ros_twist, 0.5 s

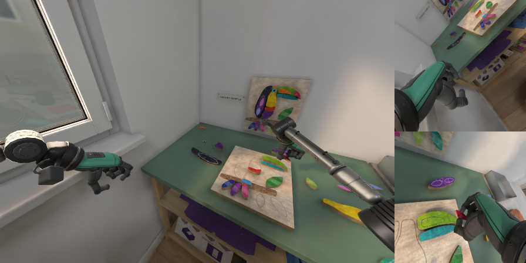R 665 -391 868, -1 0 -100, 34 -94 -1, 7, tips 17 32 106, 18 62 108, 6 45 64, -10 42 57, -21 41 52. L 437 270 945, -1 0 -100, -77 64 1, 17, tips 17 -25 106, 17 -69 108, 6 -43 74, -10 -40 66, -21 -39 60. Base. Camera 168 4 1288, 87 4 -48, 4 -100 -1

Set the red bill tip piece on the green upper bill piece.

right_twist: {linear: {x: 0.003, y: 0.002, z: -0.069}, angular: {x: 0.00, y: -0.01, z: 0.01}}
right_gripper: {position: 0.000}
right_thumb: {thumb_x: 0.000, thumb_y: 0.000, thumb_z: 0.000}
right_index: {index_x: 0.000, index_y: 0.000, index_z: 0.000}
right_middle: {middle_x: 0.000, middle_y: 0.000, middle_z: 0.000}
right_ring: {ring_x: 0.000, ring_y: 0.000, ring_z: 0.000}
right_little: {little_x: 0.000, little_y: 0.000, little_z: 0.000}
left_twist: {linear: {x: 0.000, y: 0.000, z: 0.000}, angular: {x: 0.00, y: 0.00, z: 0.00}}
left_gripper: {position: 0.017}
left_thumb: {thumb_x: 0.000, thumb_y: 0.000, thumb_z: 0.000}
left_index: {index_x: 0.000, index_y: 0.000, index_z: 0.000}
left_middle: {middle_x: 0.000, middle_y: 0.000, middle_z: 0.000}
left_ring: {ring_x: 0.000, ring_y: 0.000, ring_z: 0.000}
left_little: {little_x: 0.000, little_y: 0.000, little_z: 0.000}
cmd_vel: {linear: {x: 0.000, y: 0.000}, angular: {z: 0.000}}
